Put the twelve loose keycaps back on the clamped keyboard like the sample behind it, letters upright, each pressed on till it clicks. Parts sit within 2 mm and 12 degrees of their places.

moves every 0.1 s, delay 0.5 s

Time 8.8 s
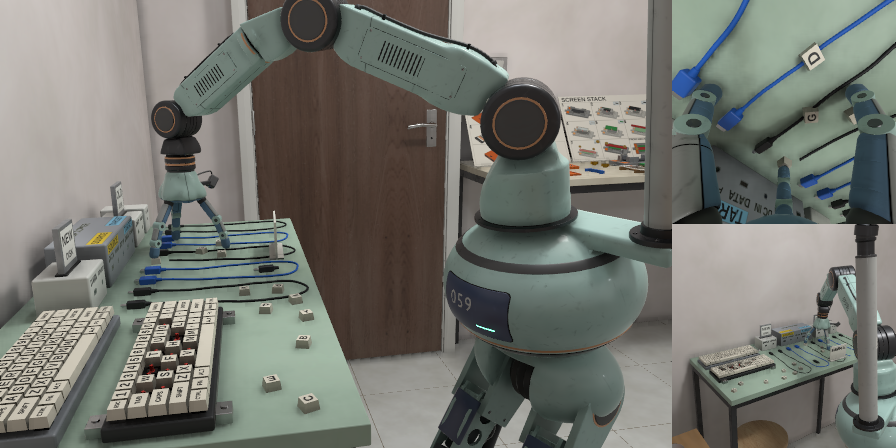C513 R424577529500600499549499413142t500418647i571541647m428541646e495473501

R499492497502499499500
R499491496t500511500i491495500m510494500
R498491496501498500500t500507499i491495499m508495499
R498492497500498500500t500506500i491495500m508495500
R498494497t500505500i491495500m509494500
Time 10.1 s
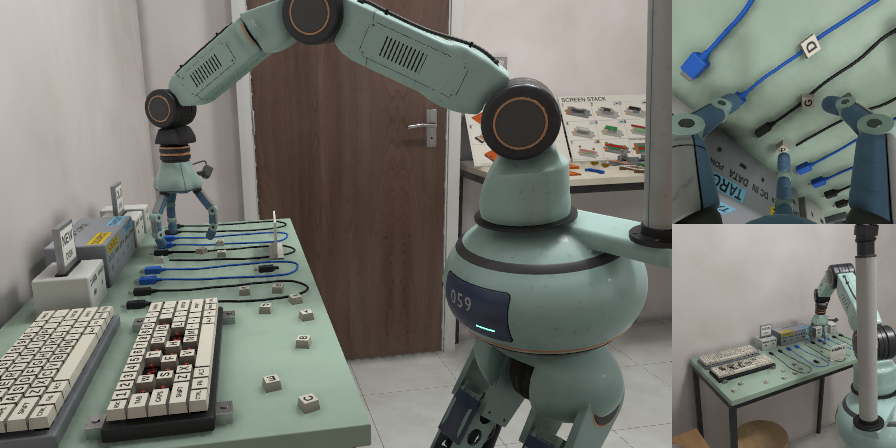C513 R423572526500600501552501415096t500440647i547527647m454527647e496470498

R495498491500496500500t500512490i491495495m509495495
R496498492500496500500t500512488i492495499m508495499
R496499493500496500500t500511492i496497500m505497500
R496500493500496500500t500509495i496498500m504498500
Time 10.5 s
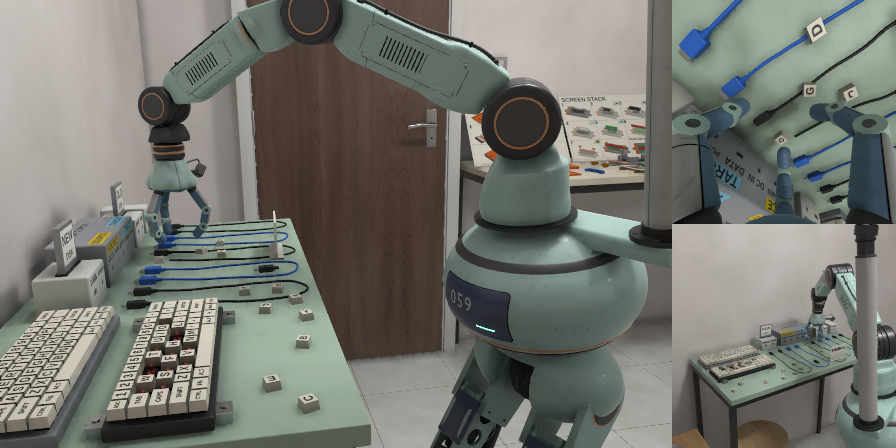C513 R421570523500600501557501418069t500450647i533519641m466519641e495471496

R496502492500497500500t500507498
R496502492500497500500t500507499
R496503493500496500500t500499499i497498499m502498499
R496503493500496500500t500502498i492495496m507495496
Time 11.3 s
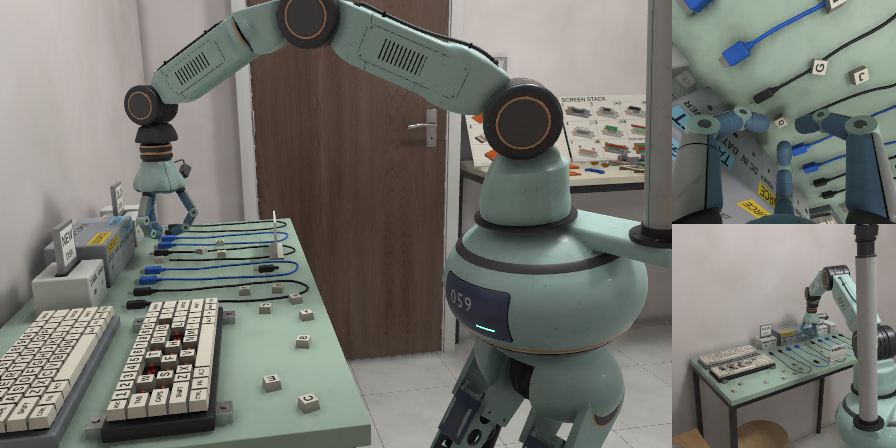C513 R417570516500600501566501425029t500475633i519511633m481511633e493473493

R498503497500499500500m495503503
R499502497499498500500
R499502497
R499502498500499500500
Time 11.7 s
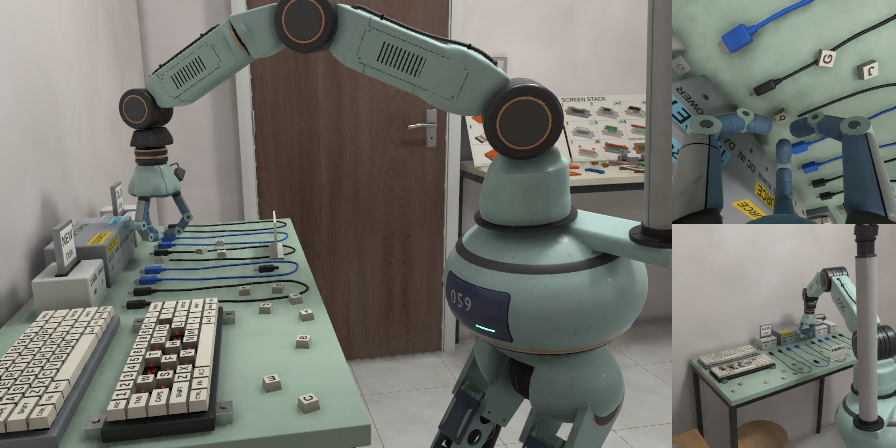C513 R416572513500600501569501428019t500478631i513508630m486508630e492474492

R499501498
hold
hold
hold
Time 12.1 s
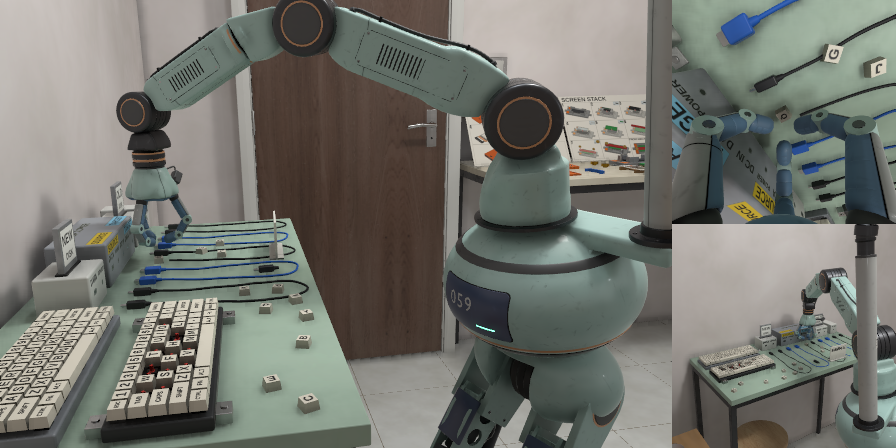C513 R415573512501600501571500430026t500479633i518510632m482511632e492476492

hold
R500506502
R500513504
R499516503
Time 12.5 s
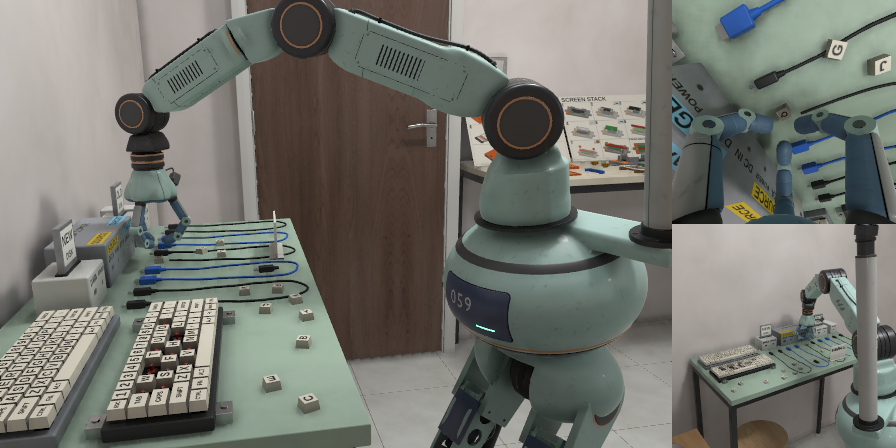C513 R414573511501600501572500430026t500478633i518511633m482511632e491476491

R499515501
R500511500
R500507500t500506500i496497500m504498500
R500505500
R500503500t500505500i496497500m504497500
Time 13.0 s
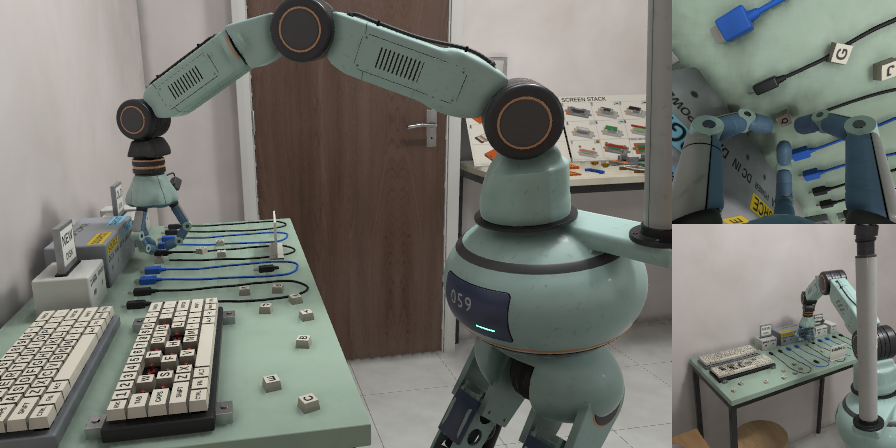C513 R414577512501600501572500430026t500478633i518511633m482511632e491478492

Rt500504500i495498500m504497500
Rt500499500i495498500m499500500
Rt500501498i498499498m502499498
Ri498498497m503498497
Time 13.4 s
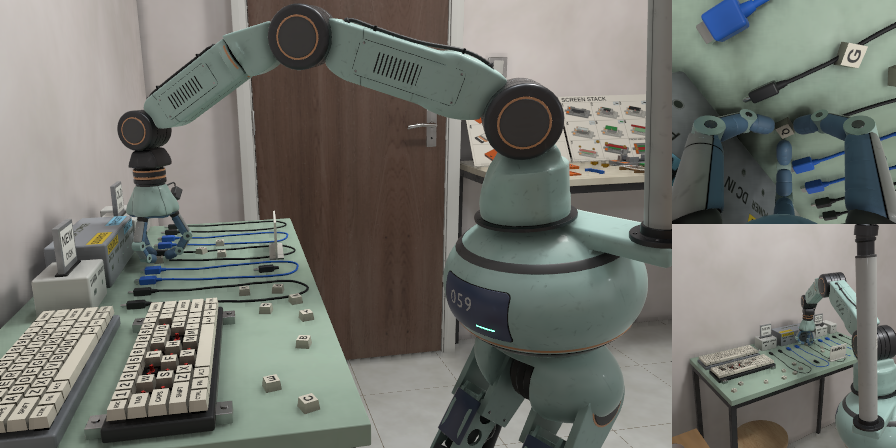C513 R414581512501600501572500430022t500481633i517509633m483510632e490481492

Ri500499498
Rm503498499
R500499500
R501492497500502500500
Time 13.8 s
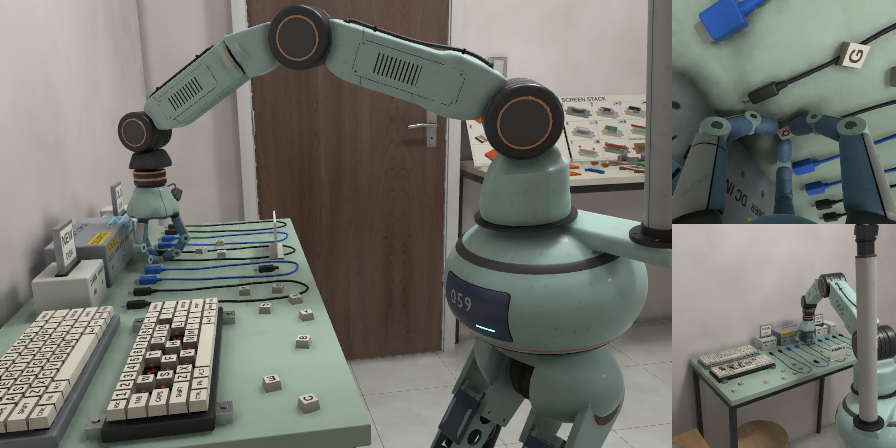C513 R414582512500600501572500430016t500484633i513507634m485509633e489481492

R503485492499506501500i498500499
R507484477499516500500
R511485463500526500500
R514487453500532500500
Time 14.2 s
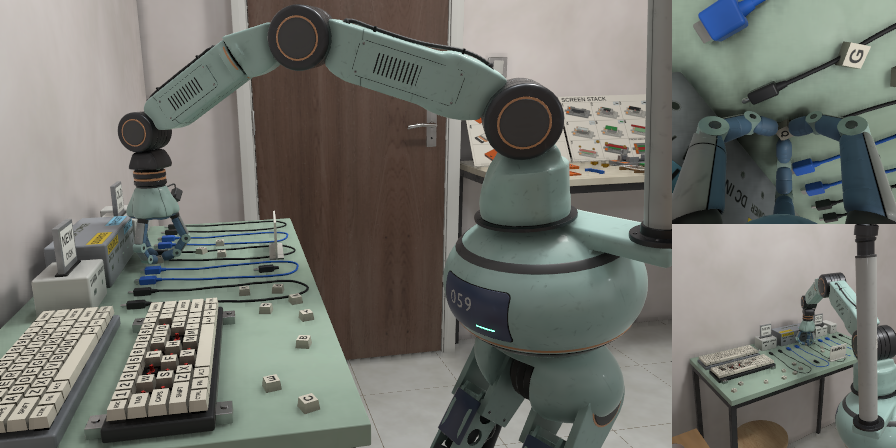C513 R414582512501600501572500430016t500484632i513507632m486508632e489481492

R515488450500535499500m502498498
R515490448499536499500
R515491448499536499500
R516491447499537500500
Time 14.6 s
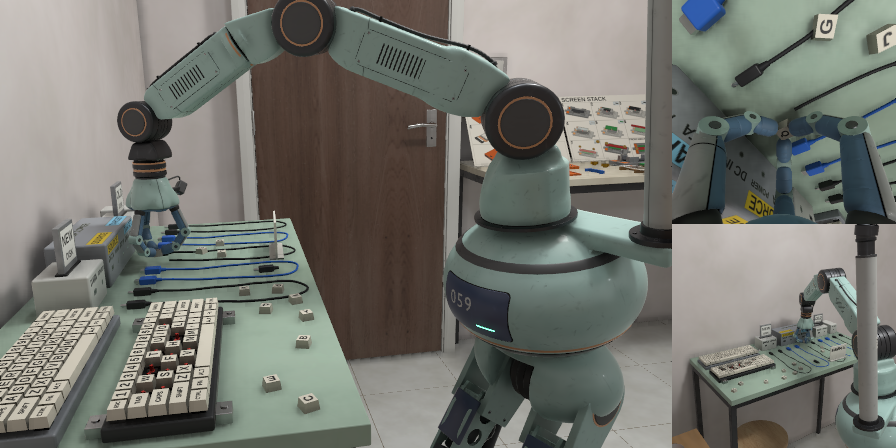C513 R416576506500600500559500419016t500484632i513507632m486508632e491476490

R516492448500537500500
R516493448499537499500
R515494448499537499500
R515495448499536499500
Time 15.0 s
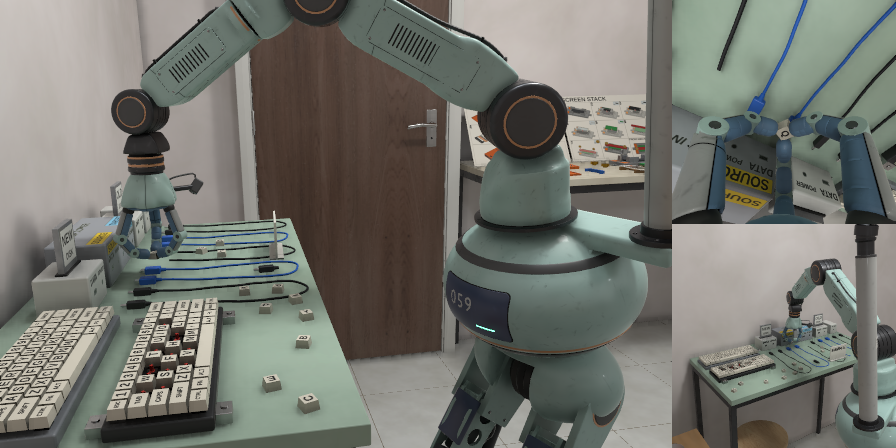C513 R422571484500600500511500401016t500484632i513507632m486508632e496465478

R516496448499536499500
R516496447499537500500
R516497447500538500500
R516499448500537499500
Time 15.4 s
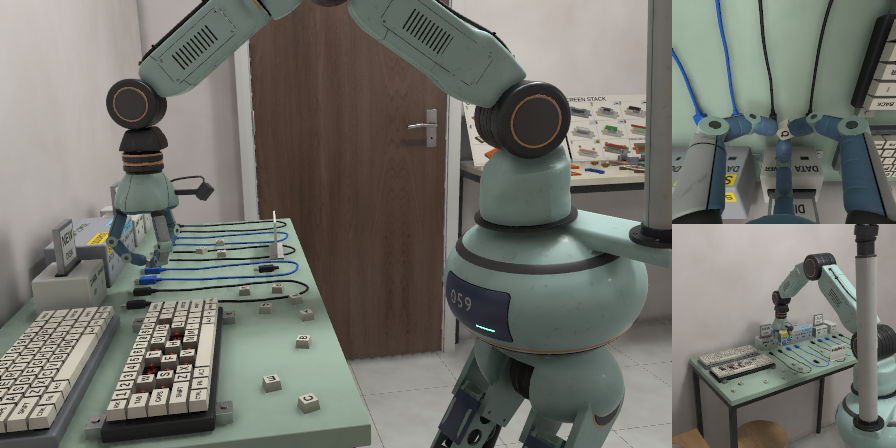C513 R428568461500600500457500410016t500484632i513507632m486508632e501459467

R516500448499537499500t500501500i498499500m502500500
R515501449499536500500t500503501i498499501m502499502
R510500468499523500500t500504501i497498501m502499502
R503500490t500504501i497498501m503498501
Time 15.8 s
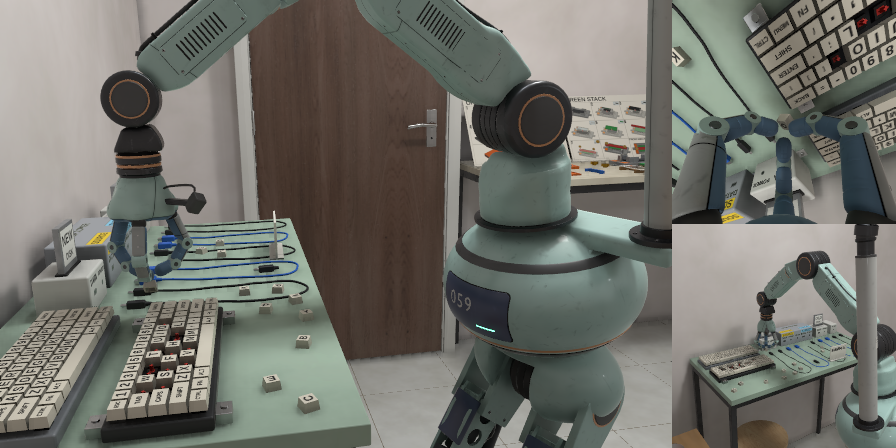C513 R435566438500600501417500445014t500485632i512507631m487507631e505456457

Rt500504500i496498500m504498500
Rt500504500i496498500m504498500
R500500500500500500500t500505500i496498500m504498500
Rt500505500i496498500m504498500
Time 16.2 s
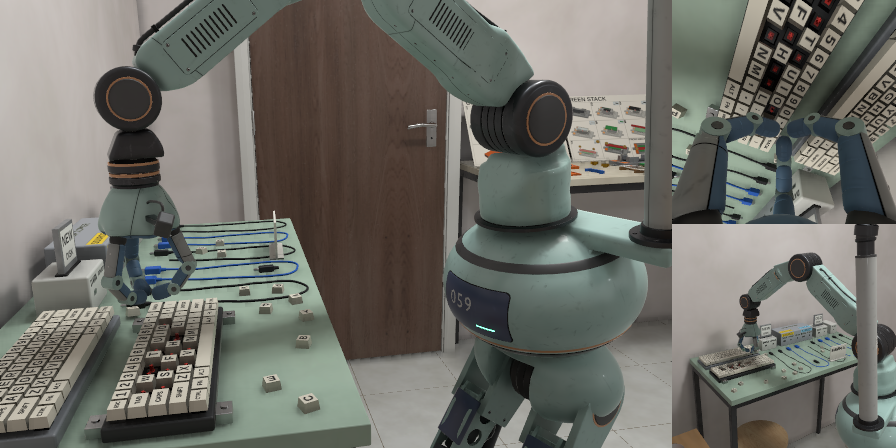C513 R441566416500600501400500493010t500487632i511506632m489506632e508458447

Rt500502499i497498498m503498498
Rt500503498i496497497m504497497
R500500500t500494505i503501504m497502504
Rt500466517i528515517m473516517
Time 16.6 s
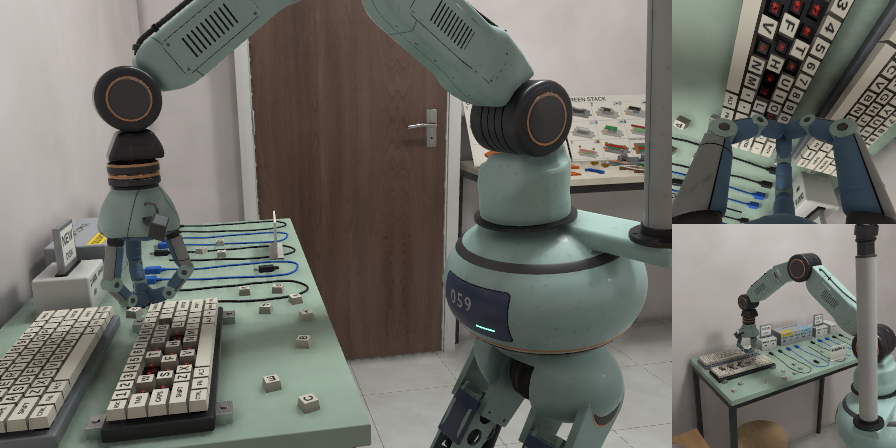C513 R441566416500600500400500496001t500492633i507504633m492504633e508458446

Rt500435515i554531516m444532515
Rt500443507i550529509m448530508
Rt500461497i535520498m461522497
Rt500481496i521512495m481511495
Rt500491498i512507496
